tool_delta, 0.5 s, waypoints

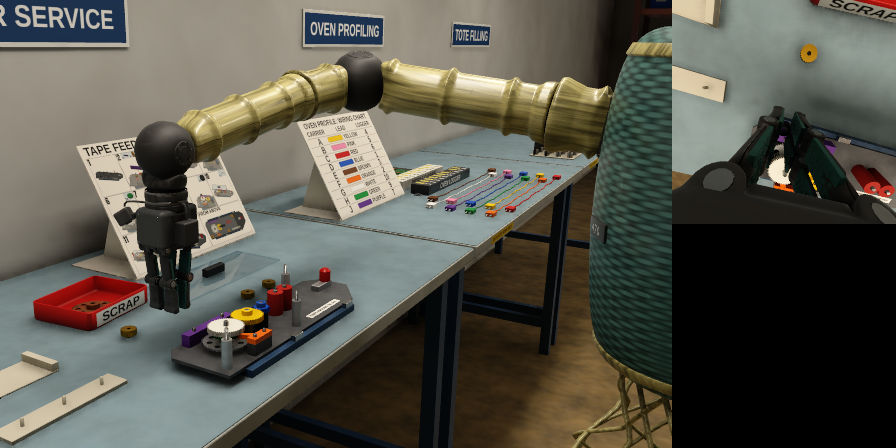R -252 395 1032, -1 100 0, 49 0 87, 13. Base. Camera 488, 0 25 97, 100 -2 0

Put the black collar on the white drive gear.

R418526494500499500490 B500500500
